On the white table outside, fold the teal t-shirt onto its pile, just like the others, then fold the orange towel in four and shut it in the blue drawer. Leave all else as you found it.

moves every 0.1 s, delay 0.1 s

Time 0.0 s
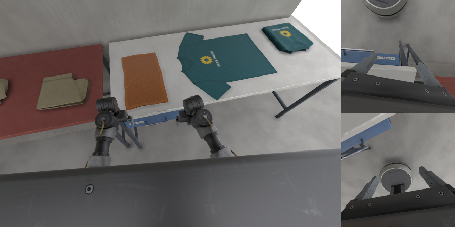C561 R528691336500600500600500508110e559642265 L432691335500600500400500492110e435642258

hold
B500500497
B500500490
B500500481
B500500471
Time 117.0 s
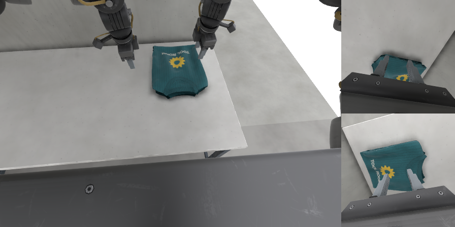C561 R534609389495597524519525405049e583522337 L460609374495597524481476595049e416523326

B500500551
R499499499 B500500555
R498499499 L499499498 B500500560
B500500565
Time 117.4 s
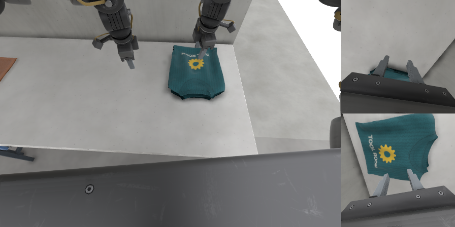C561 R534609389495597524519524405049e580522338 L460609374495597523481476595049e413523323

L499500500 B500500569
B500500572
B500500575
R499499499 L499499499500499500500 B500500579
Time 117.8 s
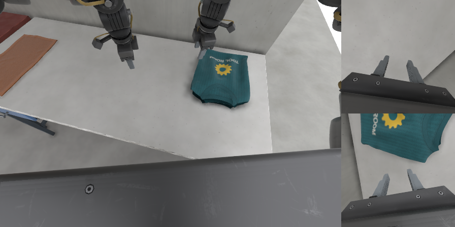C561 R533609389495597524519524405049e583522336 L460609374495597524481476595049e415523325

B500500581
B500500583
B500500583
B500500584
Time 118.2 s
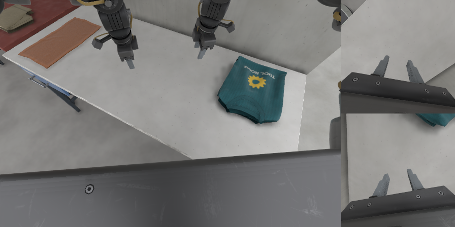C561 R533609389495597524519524405049e583522337 L460609374495597523480476595049e416523325

B500500586
B500500585
B500500585
B500500584
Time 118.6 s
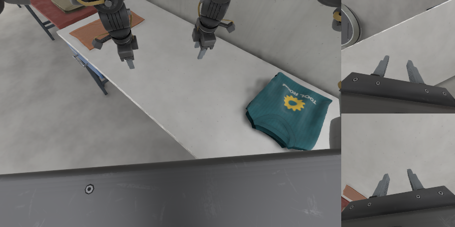C561 R533609389495597524519524405049e582522337 L460609374495597523480476595049e415523325

B500500582
B500500579
B500500577
B500500573
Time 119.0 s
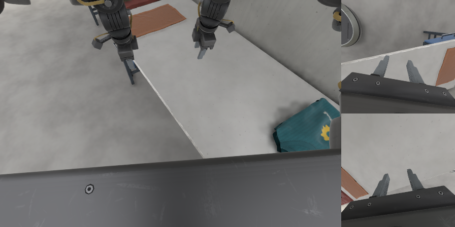C561 R533609389495597524519524405049e583522337 L460609374495597523480476595049e416523325

B500500571
B500500566
B500500562
L501500499 B500500556
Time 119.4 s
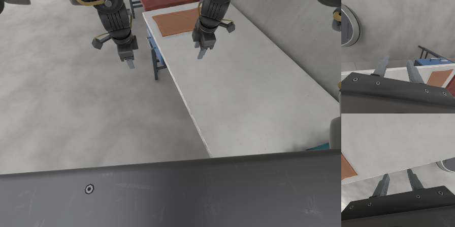C561 R533609389495597524519524405049e583522337 L460609374495597523480476595049e416523325

R502500499 B500500552
B500500546
L501499500 B500500541
B500500535
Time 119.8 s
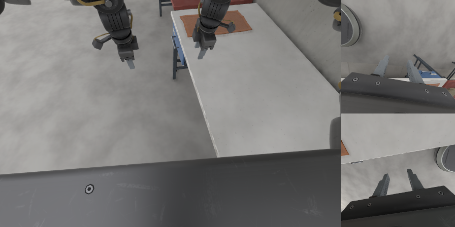C561 R534609389495597524519524405049e583522337 L460609374495597523480476595049e416523326

R501499500 B500500529
L501500500500501500500 B500500523
B500500516
R502500499 L502500500 B500500509
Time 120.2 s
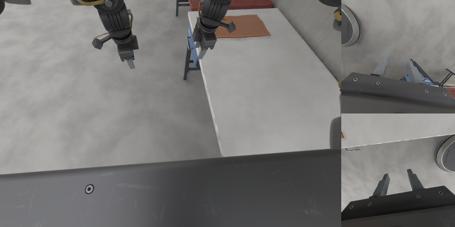C561 R534609389495597524519524405049e583522337 L460609374495597524481476595049e416523326

hold
R501500500 B502500501
B506500500
B510500500
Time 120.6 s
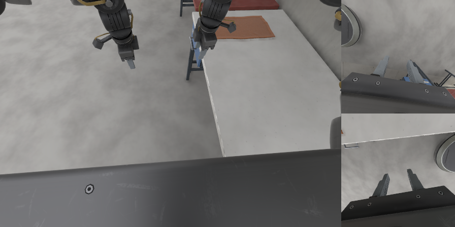C561 R534609389495597524519524405049e583522337 L460609374495597524481476595049e416523326

B514500500
B518500500
B522500499
B525500499
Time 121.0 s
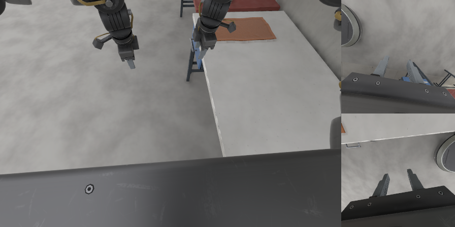C561 R534609389495597524519524405049e583522337 L461609374495597524481476595049e416523326

B528500500
B532500500
B536500500
B539500500
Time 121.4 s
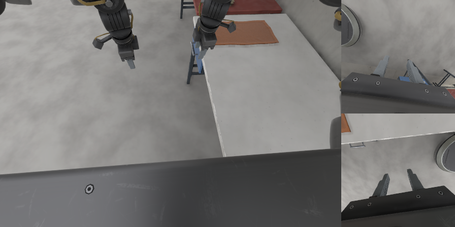C561 R534609389495597524519525405049e583522337 L460609374495597524481476595049e416523326

B543500500
B546500499
B549500499
B552500500
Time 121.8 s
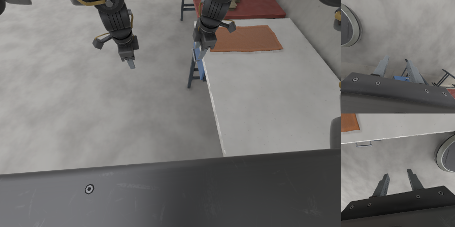C561 R534609389495597524519524405049e583522337 L460609374495597524481476595049e416523326

B554500500
B556500500
B560500500
B562500500
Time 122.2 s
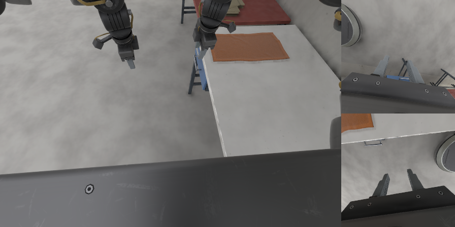C561 R534609389495597524519524405049e583522337 L460609374495597524481476595049e416523326

B564500499
B565500499
B566500500
B567500500
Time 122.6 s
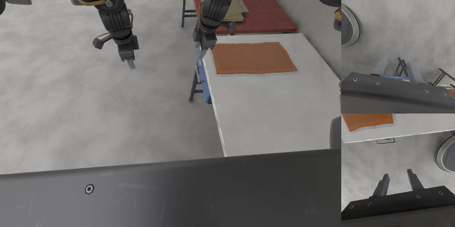C561 R534609389495597524519524405049e583522340 L460609374495597524481476595049e416523329

B570500499
B571500499
B572500500
B571500500
